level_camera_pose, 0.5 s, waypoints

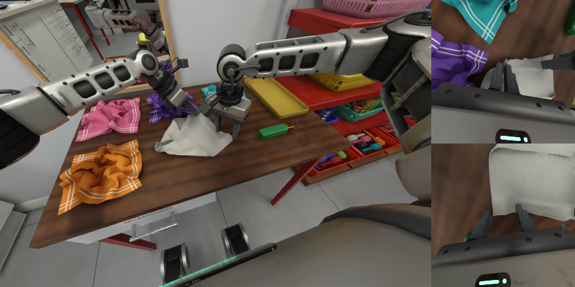R 36 337 332, 0 100 0, -86 0 51, 50. L -74 325 420, 52 84 17, 50 -14 -85, 6. Base. Head -17 50. Camera 1101, 0 77 64, 100 0 0
R509584333500600500414500551050 L481581355552584517550486415006 B500500500 E500500

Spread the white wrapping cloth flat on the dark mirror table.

R509587334500600500411500546050 L481581355554582518551485415007
